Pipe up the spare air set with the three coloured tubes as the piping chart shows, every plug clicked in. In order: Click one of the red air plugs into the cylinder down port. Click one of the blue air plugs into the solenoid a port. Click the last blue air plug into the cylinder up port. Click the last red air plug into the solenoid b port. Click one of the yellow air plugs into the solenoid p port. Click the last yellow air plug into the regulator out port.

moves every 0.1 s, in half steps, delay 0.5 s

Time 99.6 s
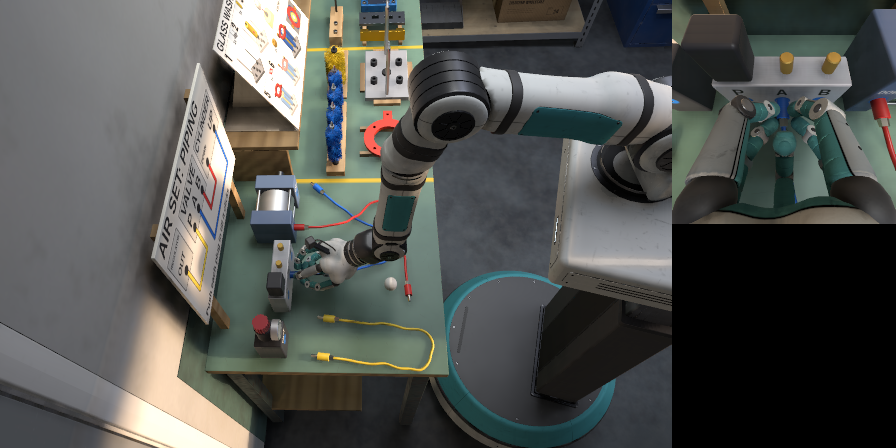C560 R468775378423564502554562557025t500477647i521493647m513512648r513483593l484495649e534634378

Rl500500499
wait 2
R509482501
R519466503500502500500
R528452519500506500500
R532448538500512500500
R529462565500522500500
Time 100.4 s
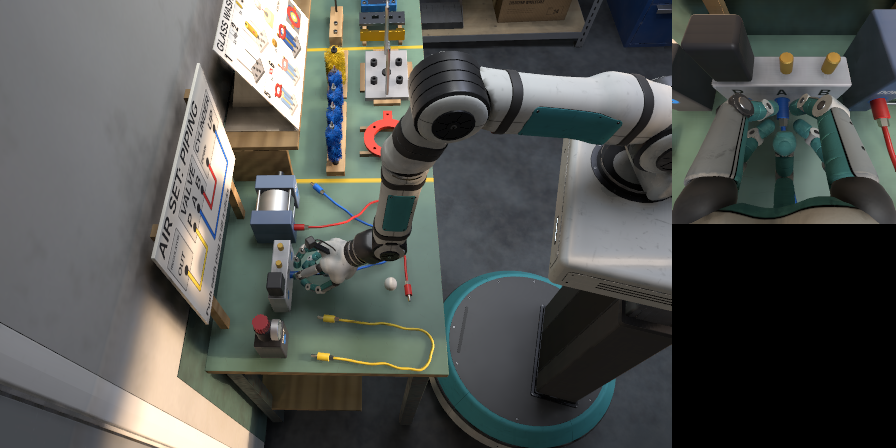C560 R468775378423564503554562557028t500476647i523492647m512516647r513483593l481494647e534634378

R521484584500530500500
R513498588500532500500
R511502584500534500500
R511502580500536500500
R512500578502534501500
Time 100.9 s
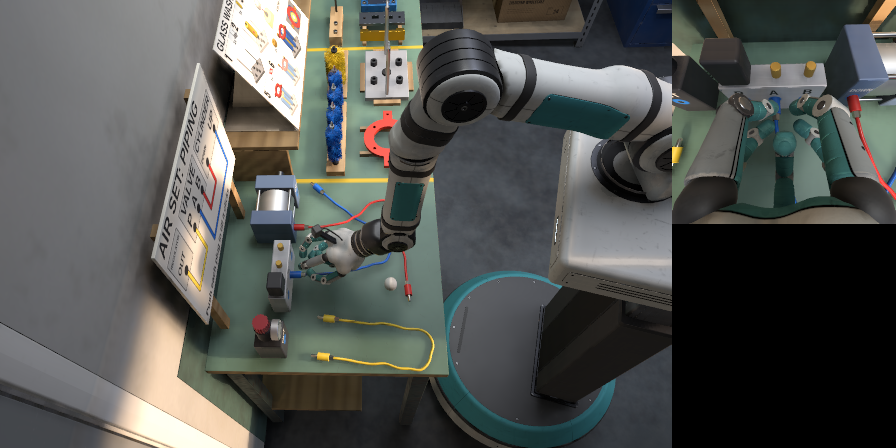C560 R473766382424564506556562555028t500476647i523492647m512516647r513483593l481494647e537625379

R512502578502534501500
R511502580500536500500
R512506585500534500500
R514514587500532500500
R513526574500526500500
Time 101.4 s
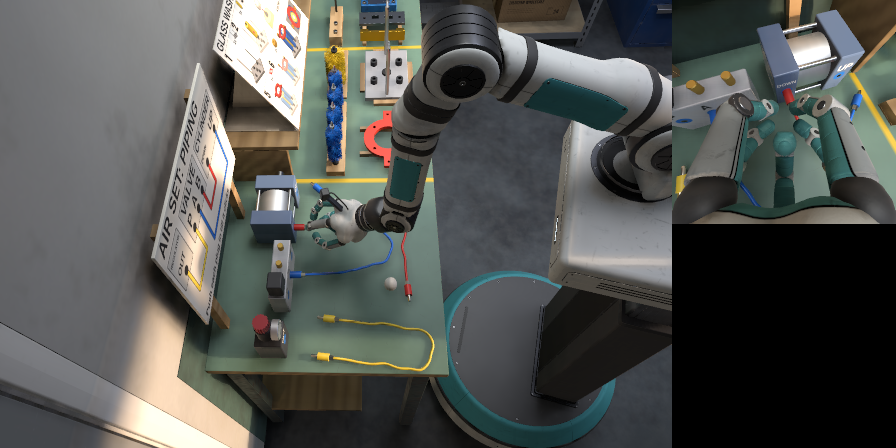C560 R477764405429565528570562535028t500476647i523492647m512516647r513483593l481494647e537623387

R511532556501518498500
R508530534503510499500
R505520521502504501500
R505510511
hold
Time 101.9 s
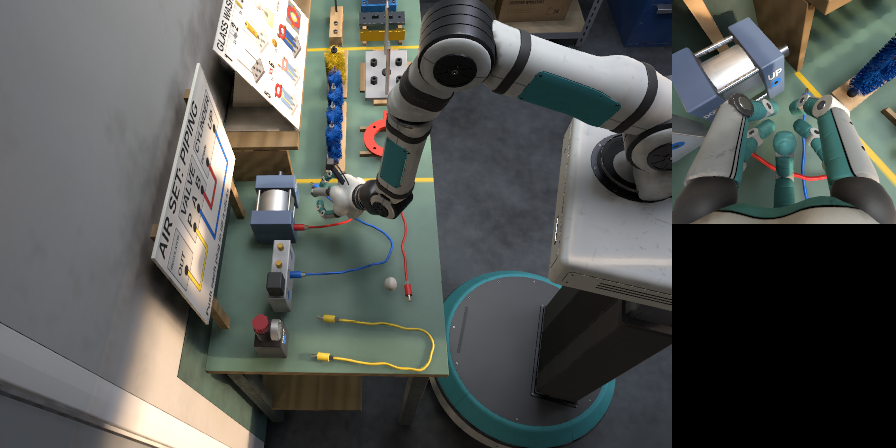C560 R480767428441564549577562511028t500476647i523492647m512516647r513483593l481494647e537626395

hold
hold
hold
R496508507500502500500
R489520512
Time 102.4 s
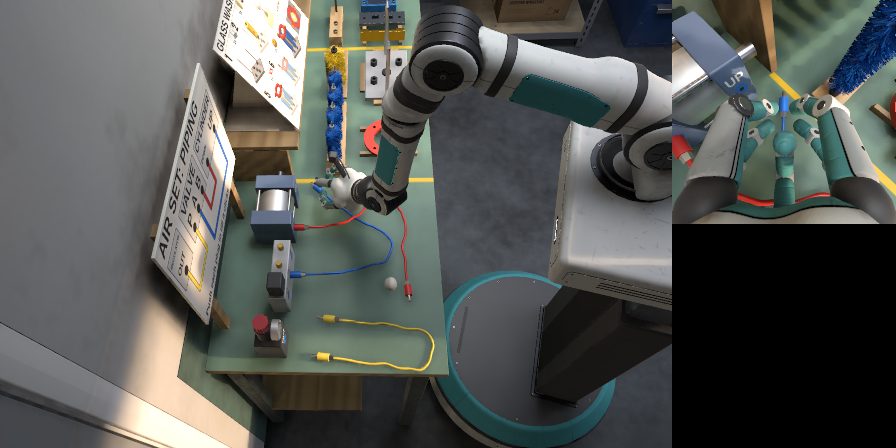C560 R482773438446564554578562505028t500476647i523492647m512516647r513483593l481494647e536633399

R484530516498504499500
R483536518
R486532517499502502500
R492524512
R496516507
R498510503
